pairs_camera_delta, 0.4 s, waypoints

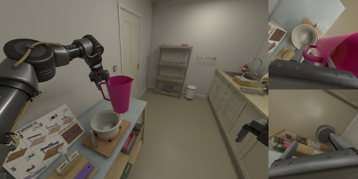R 445 234 353, 0 89 46, 20 45 -87, 110. L -203 -11 670, 11 77 63, 99 -13 -2, 56. Base. Head 11 27. Camera 755, 0 -89 -46

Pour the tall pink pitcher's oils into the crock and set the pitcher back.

R: position x=-1 y=+0 z=-4 rotation rx=+0.2 ry=-0.2 rz=-0.4 | L: position x=+0 y=-4 z=-6 rotation rx=+0.1 ry=+0.2 rz=-1.2 grip=-9 | base forward=+82 left=+0 turn_left=-0.7
